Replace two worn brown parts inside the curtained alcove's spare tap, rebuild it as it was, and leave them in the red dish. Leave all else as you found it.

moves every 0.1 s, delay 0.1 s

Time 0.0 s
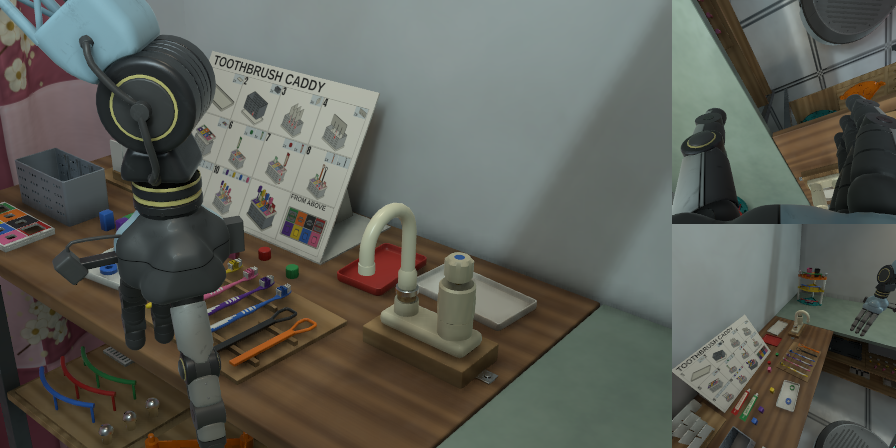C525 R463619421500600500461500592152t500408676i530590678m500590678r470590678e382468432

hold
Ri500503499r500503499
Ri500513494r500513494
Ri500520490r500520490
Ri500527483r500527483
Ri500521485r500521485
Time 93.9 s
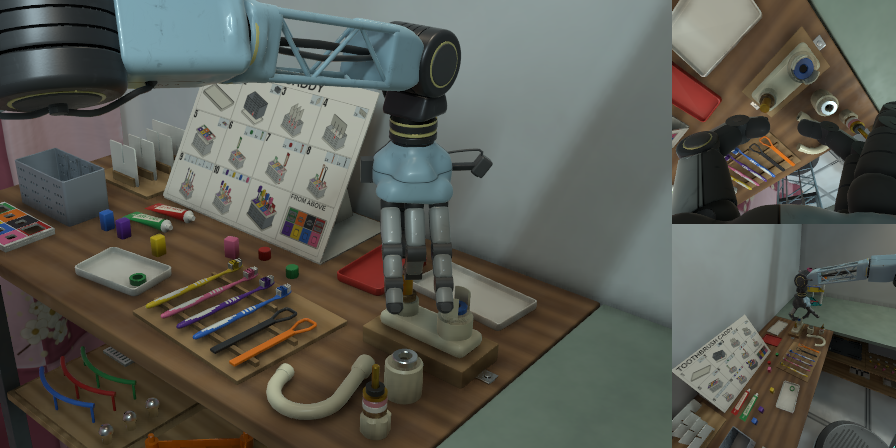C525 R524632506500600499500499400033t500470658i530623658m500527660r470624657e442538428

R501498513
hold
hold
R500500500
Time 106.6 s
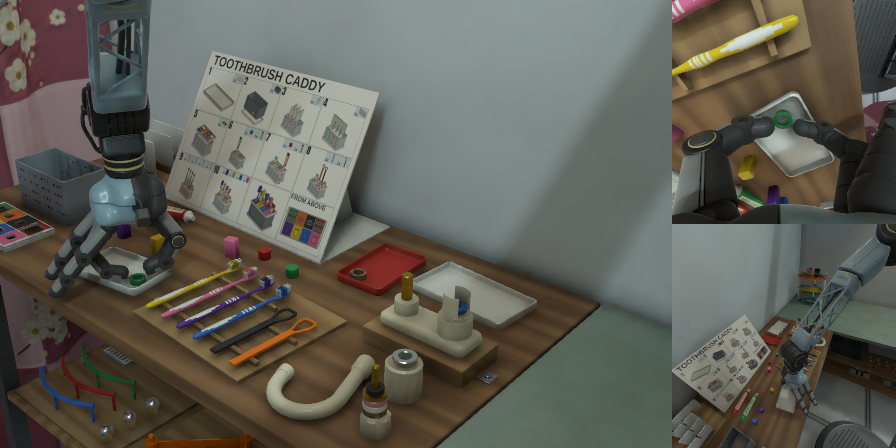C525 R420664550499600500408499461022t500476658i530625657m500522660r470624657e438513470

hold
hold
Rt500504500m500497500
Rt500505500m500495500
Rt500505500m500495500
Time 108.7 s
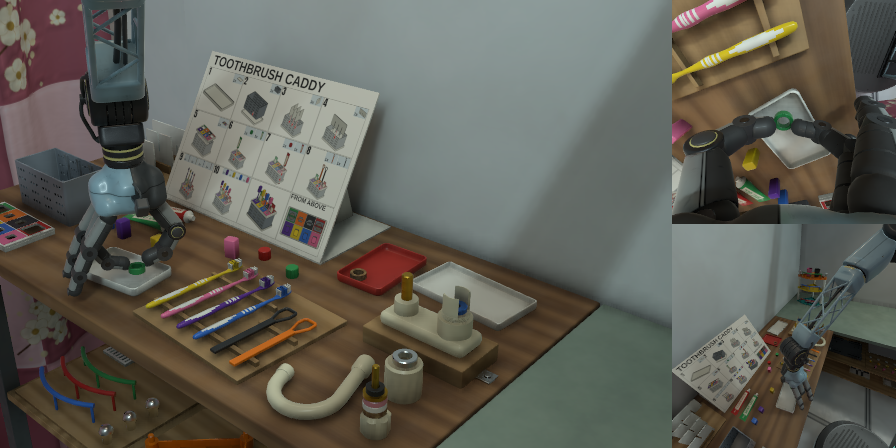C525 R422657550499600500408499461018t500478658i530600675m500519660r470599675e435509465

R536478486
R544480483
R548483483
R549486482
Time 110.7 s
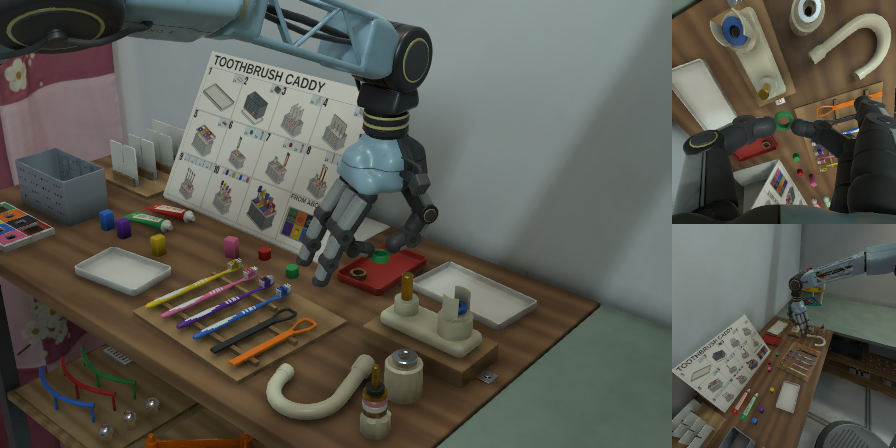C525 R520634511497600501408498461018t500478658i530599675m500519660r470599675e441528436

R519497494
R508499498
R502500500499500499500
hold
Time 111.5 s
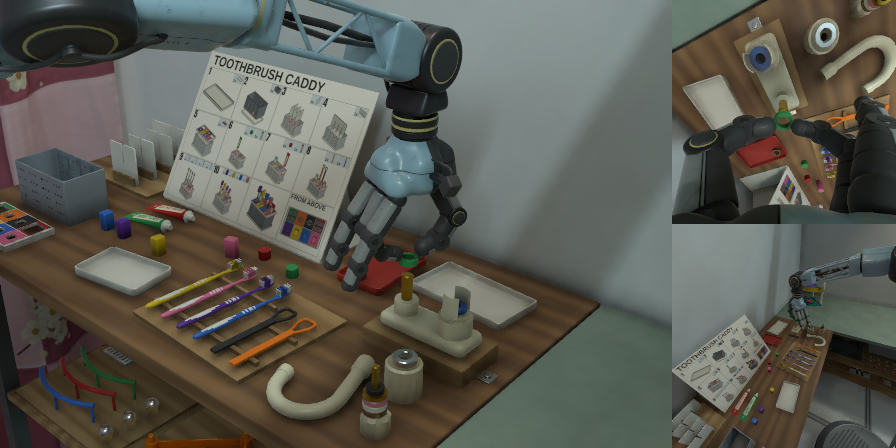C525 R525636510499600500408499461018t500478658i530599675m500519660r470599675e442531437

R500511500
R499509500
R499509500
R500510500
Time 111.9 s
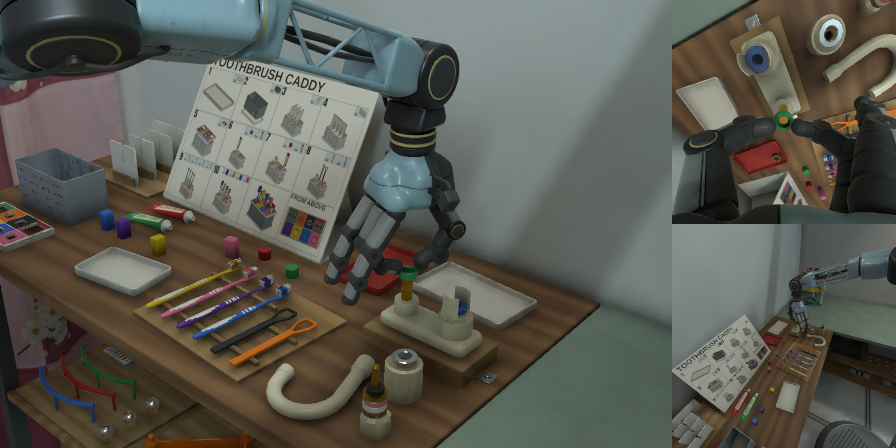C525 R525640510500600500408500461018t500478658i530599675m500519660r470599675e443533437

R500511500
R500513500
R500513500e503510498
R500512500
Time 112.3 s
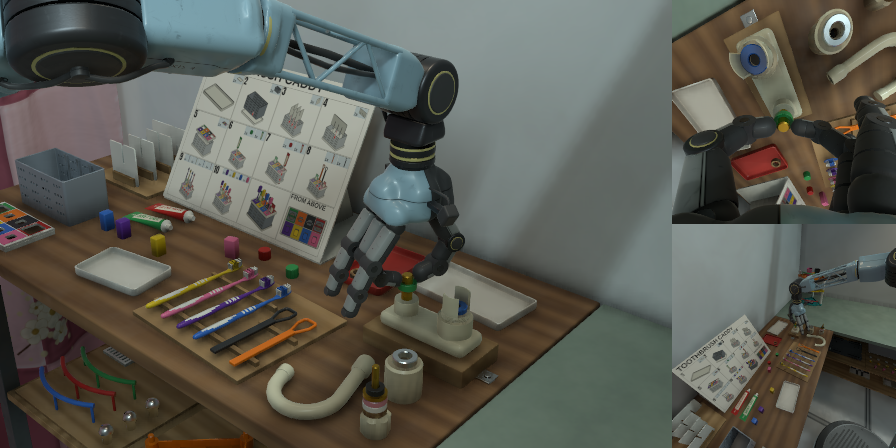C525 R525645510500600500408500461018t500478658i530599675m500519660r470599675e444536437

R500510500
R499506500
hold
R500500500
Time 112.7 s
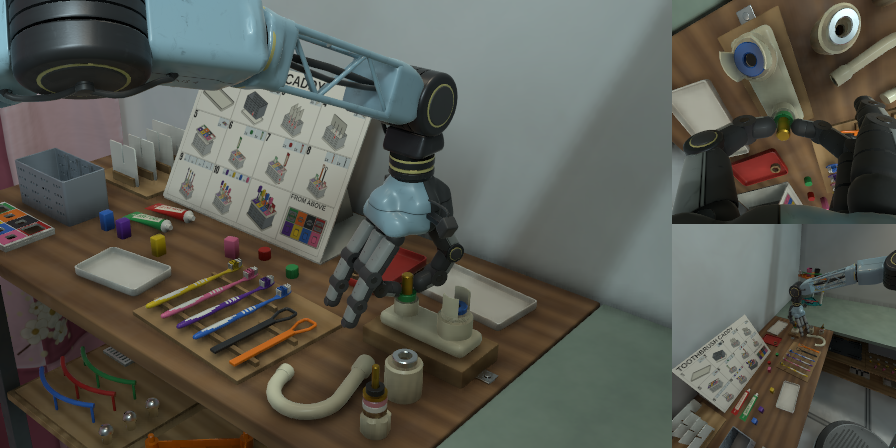C525 R525648510500600500408500461018t500478658i530599675m500519660r470599675e445538437

hold
Rt500507496m500489494
Rt500502499m500496498
Rt500499500m500501500
hold
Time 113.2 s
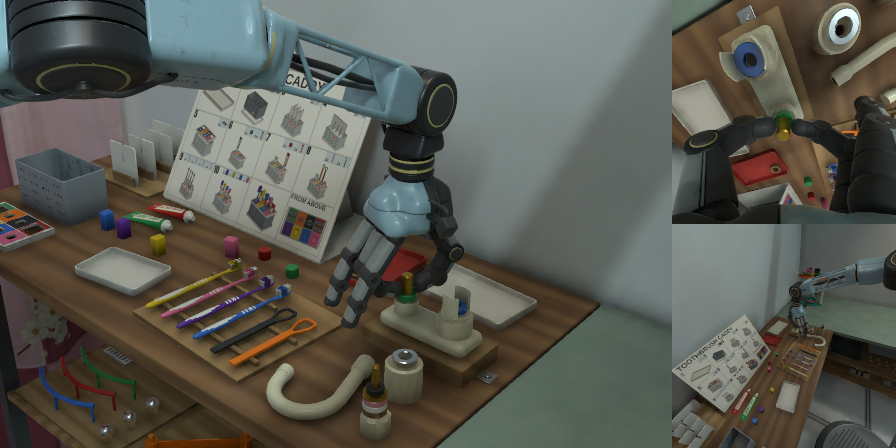C525 R525648510500600500408500461018t500478658i530599675m500519660r470599675e445538437

Rt500498500m500501500
Rt500497500i500507496m500503500r500507496
Rt500496500i500514491m500504500r500514491
Rt500497500i500514491r500515491
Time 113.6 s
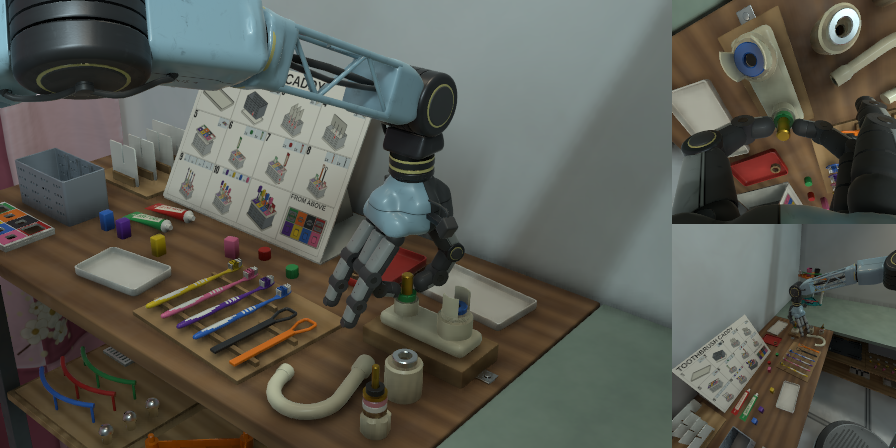C525 R525648510500600500408500461023t500475658i530606671m500522660r470605672e445538437

Ri500514490r500514490
Ri500513490r500512490
Rr500509492
Ri500505495r500506495
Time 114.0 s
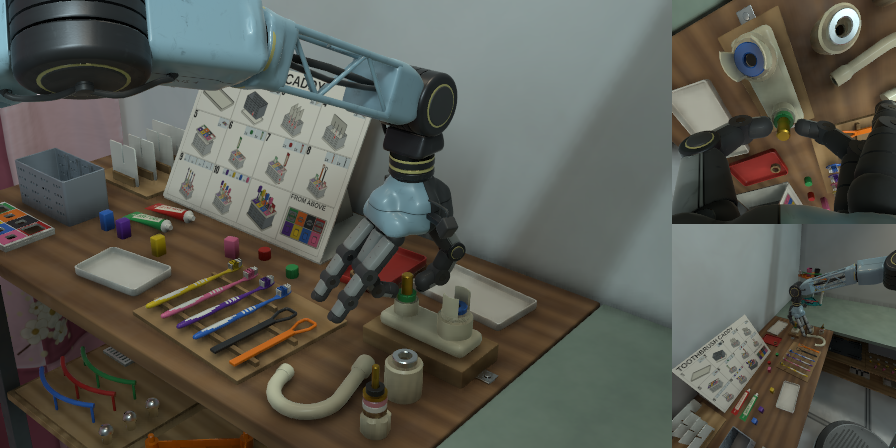C525 R525648510500600500408500461027t500473658i530622659m500524660r470621660e445538437

Ri500502498
Rr500502499
hold
R500498500t500499500m500502500
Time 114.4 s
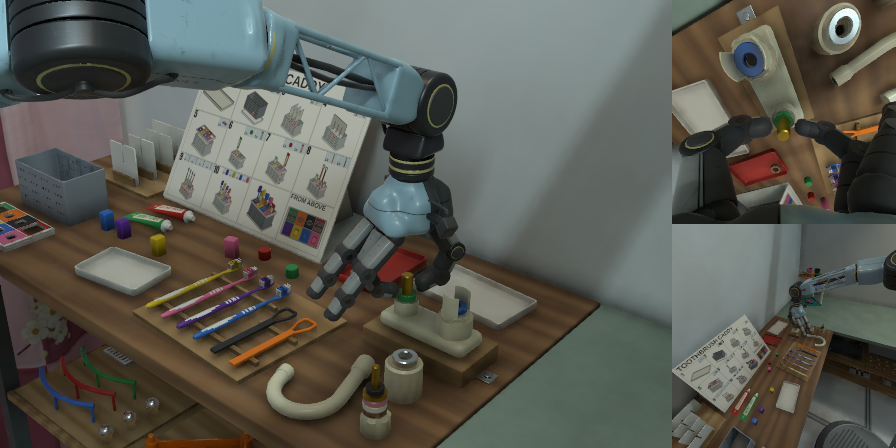C525 R525648510500600500408500461027t500473658i530624657m500524660r470625657e445538437

R500488500t500497500m500504500
R500476497r500501499
R498469485500502500500
R497470470500504500500
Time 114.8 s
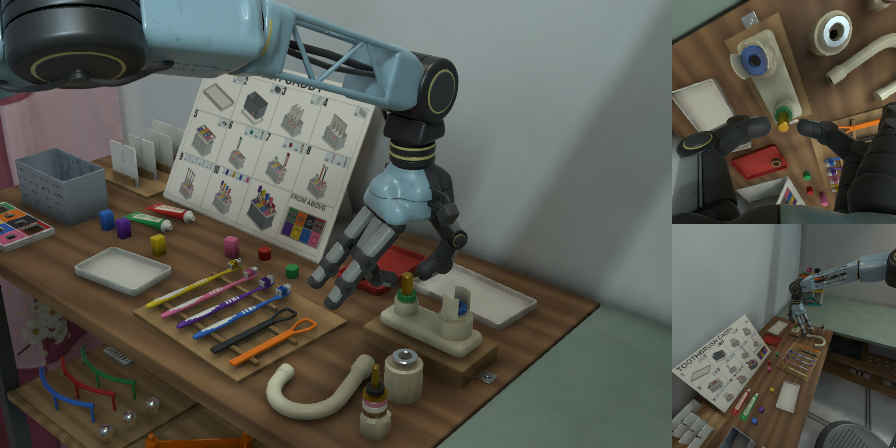C525 R525640508500600500408500462033t500471658i530624657m500527660r470623658e443533435

R496480456500507500500
R495492448500508501500
R495506447500508501500
R496516451500508500500
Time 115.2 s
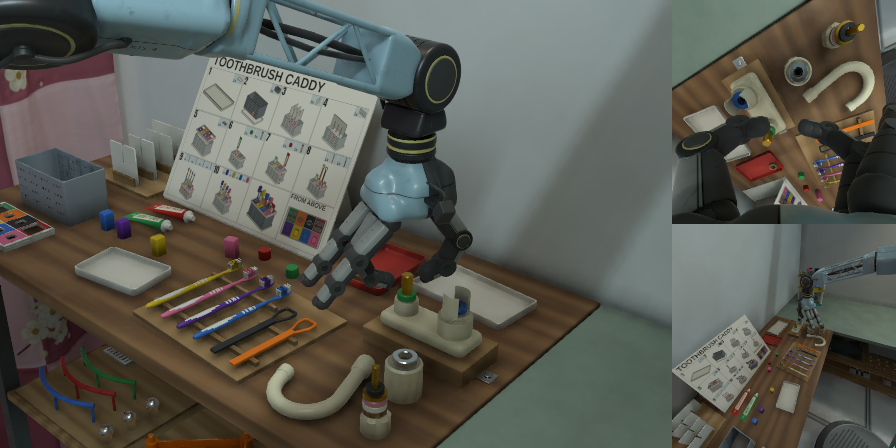C525 R523636488500600500404500471034t500471658i530624657m500528660r470623658e436527422

R497522467500506500500
R498522483500504500500
R500514495
hold
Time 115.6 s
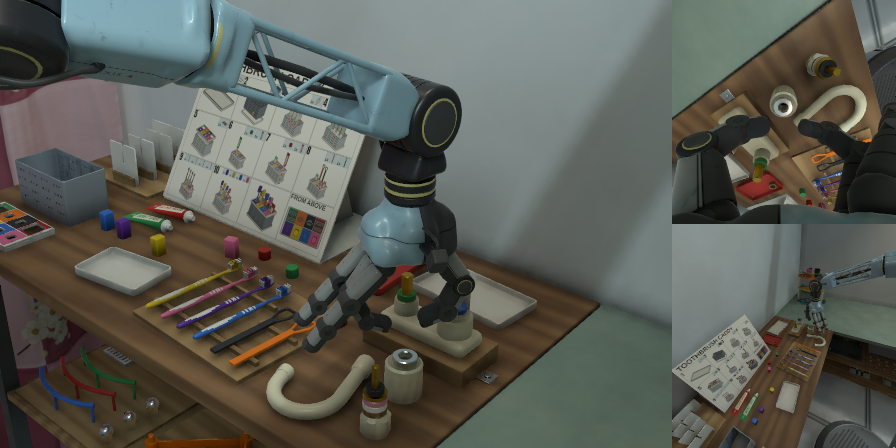C525 R522644479500600500402500478034t500471658i530624657m500528660r470623658e434530417

hold
hold
R500507500
R499514500
R500518500
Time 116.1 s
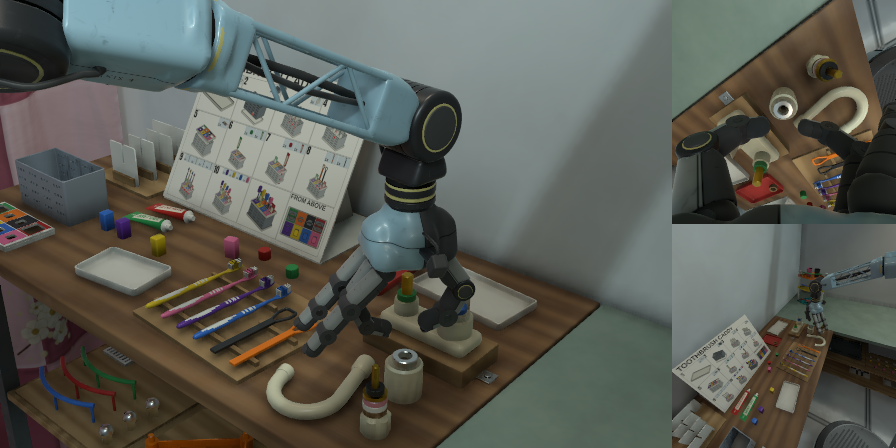C525 R522646479500600500403500478034t500471658i530624657m500528660r470623658e435531417

R500516500
R500514500
R500511500
R500506500
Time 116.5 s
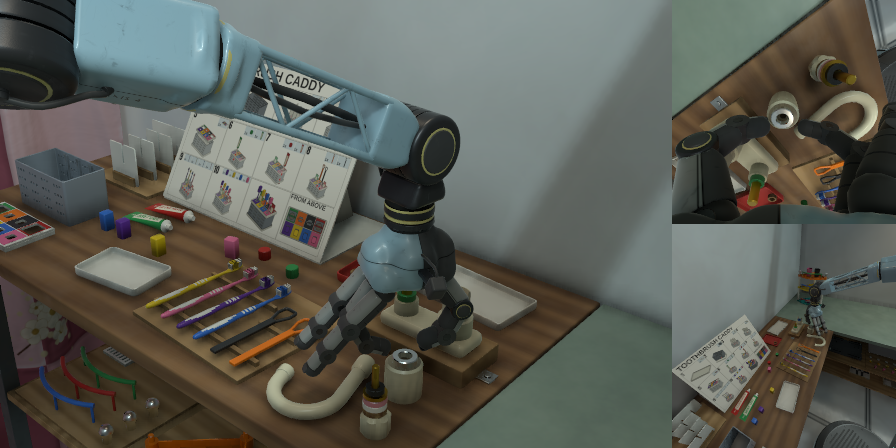C525 R522652478500600500403500478034t500471658i530624657m500528660r470623658e436534417

hold
R499500500
hold
R500500500t500504500m500498500
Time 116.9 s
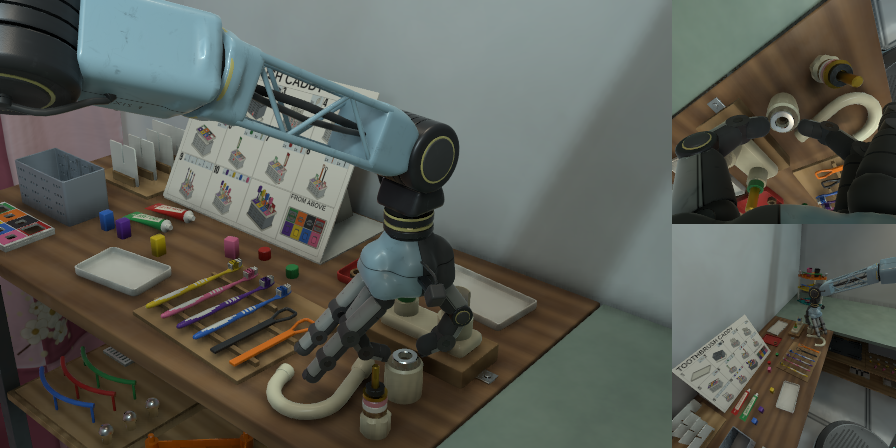C525 R522653478500600500403500478034t500471658i530624657m500528660r470623658e436535417

Rt500507500m500495500
Rt500506500m500495500
Rm500495500
Rt500497500m500499500
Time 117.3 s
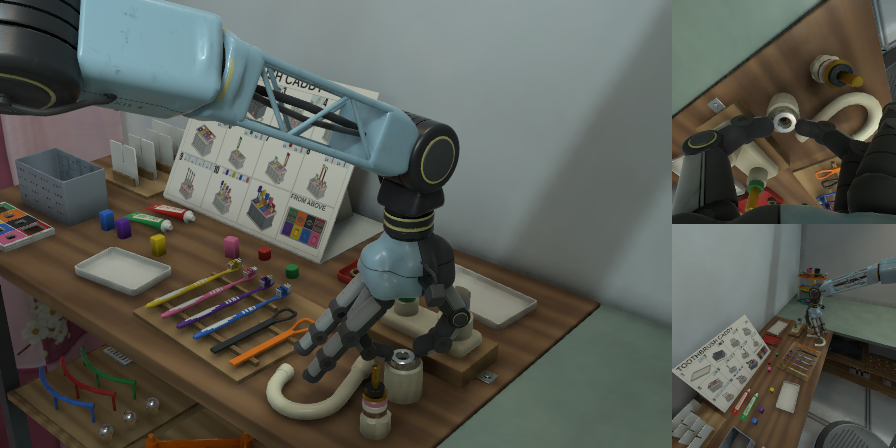C525 R522653479500600500403500478025t500476658i530624657m500524661r470623658e436535417

Rt500500499i500498502m500494497r500500499
Rt500504497i500493506m500489494r500496503
Rt500509496i500493506m500485493r500493506
Ri500492506r500493505
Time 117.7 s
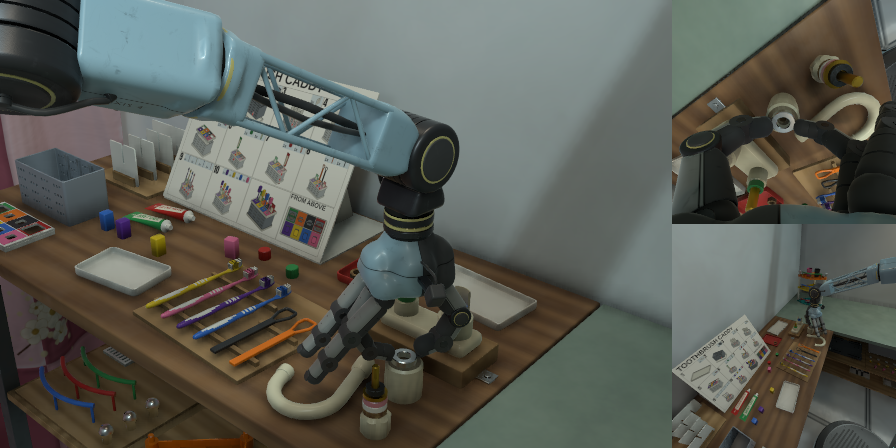C525 R522653479500600500403500478025t500474658i530619662m500522660r470616664e436535417

Ri500492506r500495504
Rt500510495i500492506r500495503
Ri500492505r500493504
Ri500492505
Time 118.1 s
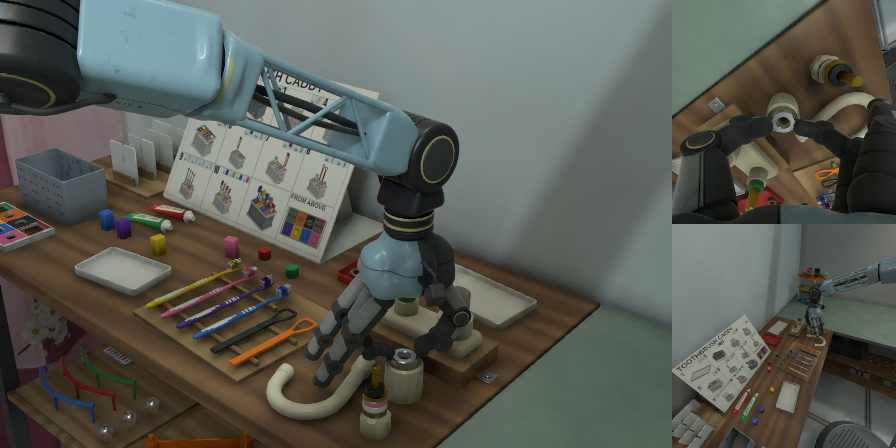C525 R522653479500600500403500478024t500474658i530610669m500522660r470609669e436534417

R500499500i500493504r500493504
R500493500i500492504r500492504
R500485500
R500476502i500494503r500495503
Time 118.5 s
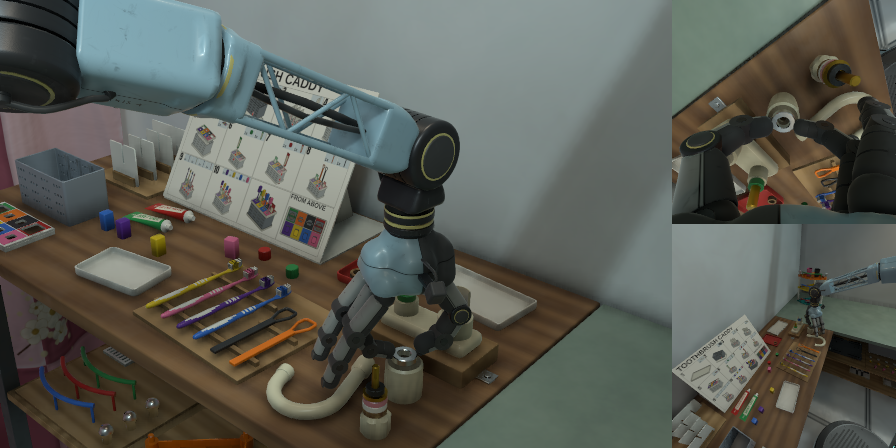C525 R522650478500600500403500478024t500474658i530600674m500522660r470600674e436533417

R500470506i500494503r500495502
R501465517
R502464527
R503472538
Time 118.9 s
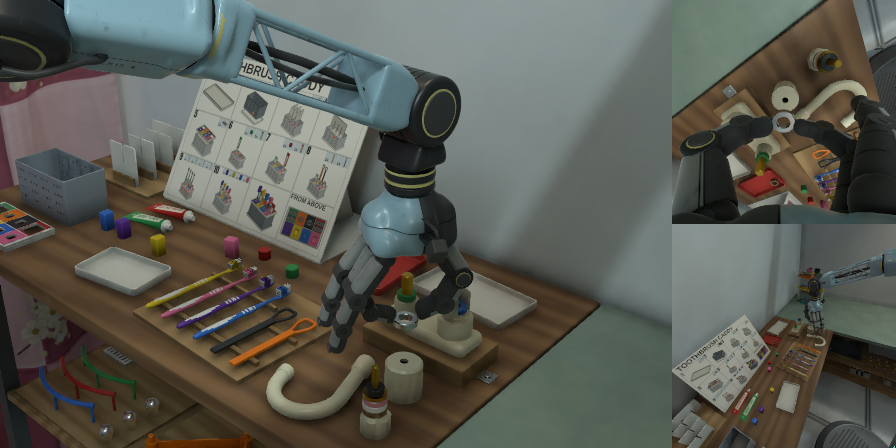C525 R522637485500600500403500478024t500474658i530595676m500522660r470595676e435526421

R504482544
R504493548
R504499545
R503502536
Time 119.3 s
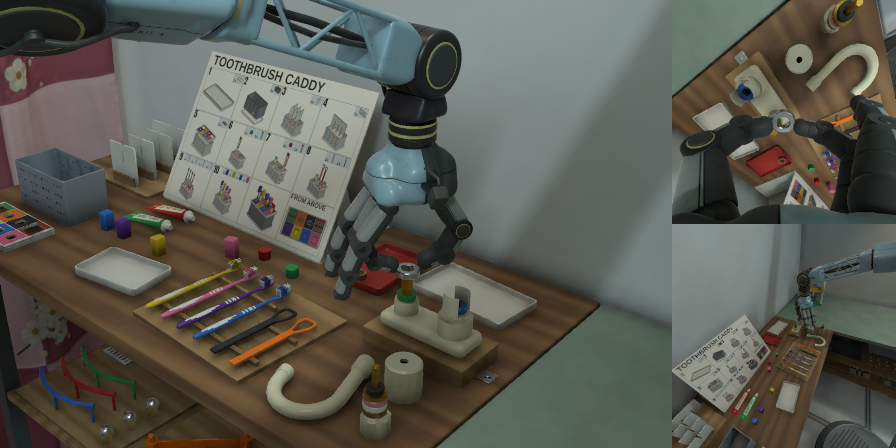C525 R524632503500600500403500478024t500474658i530595677m500522660r470595676e439526433

R502502524
R501501512
hold
hold
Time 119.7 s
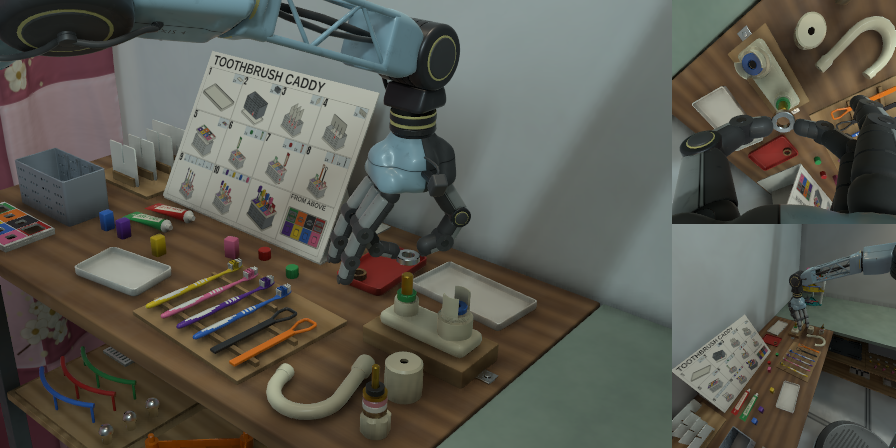C525 R525633510500600500403500478024t500474658i530595677m500522660r470595676e441528438

hold
hold
R500507501500499500500
R500514501
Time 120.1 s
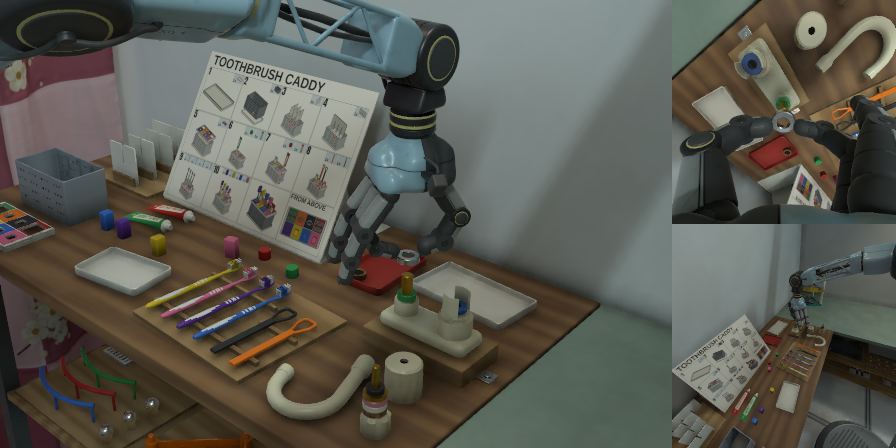C525 R525634510500600500403500477024t500474658i530595677m500522660r470595676e441528438

R500516501
R500512500
R499509500
R500509500
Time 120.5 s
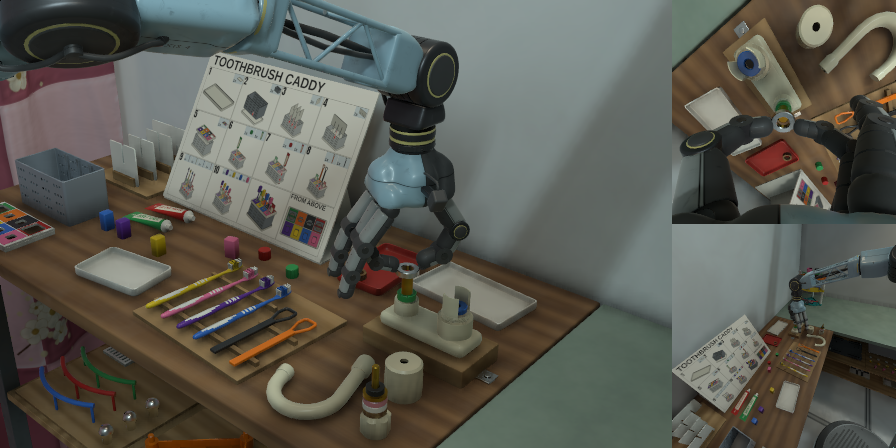C525 R525639510500600500403500477017t500477657i530595677m500518658r470595676e443531438

R500511500t500508497m500488495e502508497
R502514500m500490497
R503517500
R504517500
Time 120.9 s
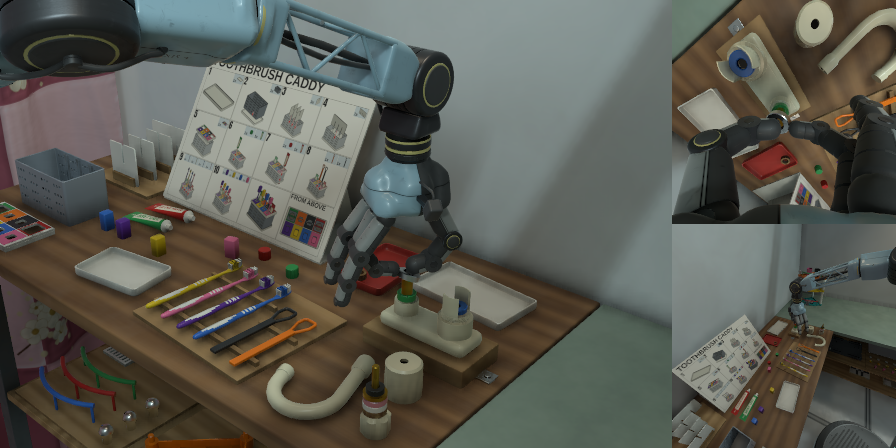C525 R524642510500600500403500477009t500485652i530595677m500518658r470595676e443533437

R504515501t500499502
Rm500487494
hold
hold
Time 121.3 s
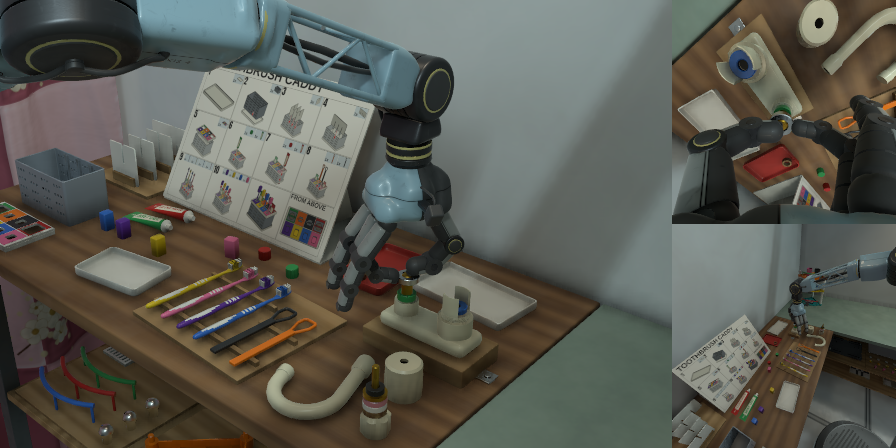C525 R524643510501600500403501477009t500487649i530595677m500520659r470595676e443533437

R502511500t500497506i500502499m500489497r500502499
Rt500482521i500510495m500505512r500510495
Rt500451531i500517491m500537522r500517491
R501512500t500426528i500523485m500556518r500521487
Rt500424522i500520486m500555506r500516489
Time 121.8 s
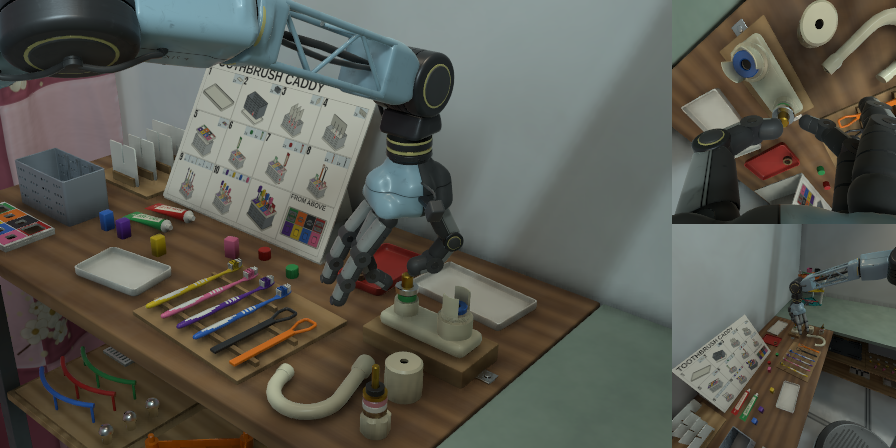C525 R524640510502600500403502477044t500485662i530611668m500553681r470611668e443532437

Rt500430517r500514490
Rt500438506i500507494m500517497r500509493
Rt500478495m500509498
Rt500489496
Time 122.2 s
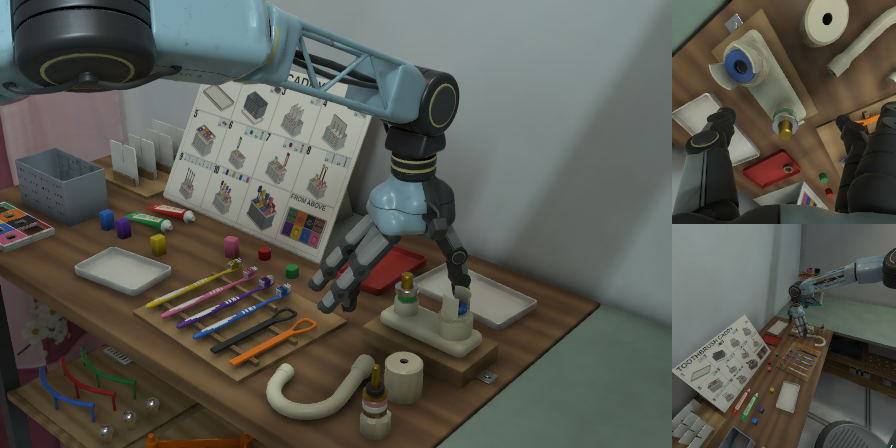C525 R525646510500600500403500477150t500415679i530624657m500588679r470625657e444535438

R500493500t500496497m500497499
R501484500t500502498m500492500
R499468497t500506499m500489500
R498460493t500509499m500490500
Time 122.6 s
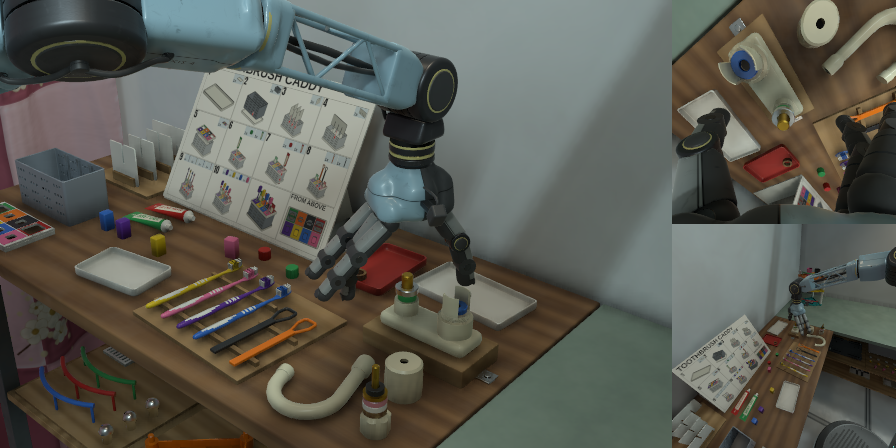C525 R525639510500600500403500477142t500415677i530625657m500581679r470625657e443531437

R495465480t500510499m500490499
R491476464t500508499m500490499
R487490451t500507500m500490500
R487499446t500506500m500490500
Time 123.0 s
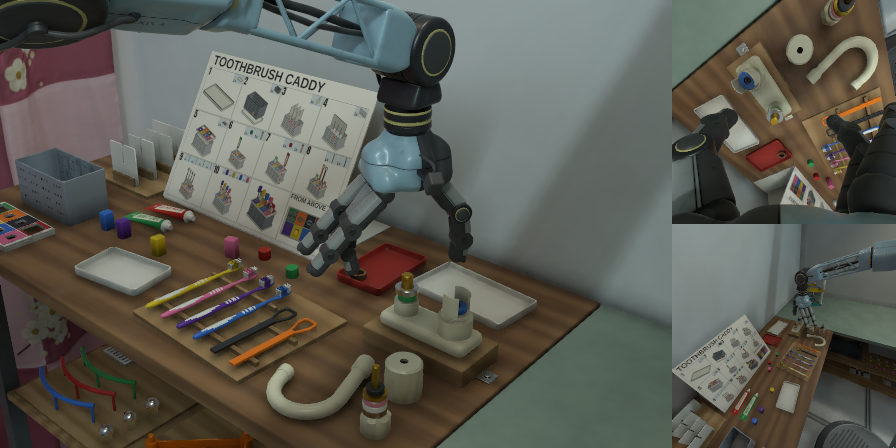C525 R521629496500600500403500477119t500425676i530625657m500568678r470625657e436523427

R487504447t500507500m500489500
R486508447t500508500m500488500
R487510447t500509499m500488500
R487510448t500509499m500489500
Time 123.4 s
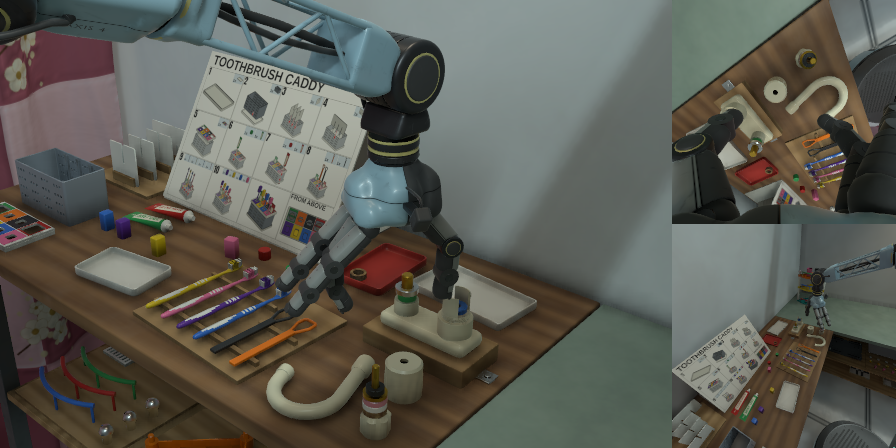C525 R515632475500600500403500477097t500434676i530625657m500554678r470625657e427520412

R489509456t500509500m500489500
R492508466t500509500m500489500
R495506479t500509500m500488500
Rt500510500m500488500
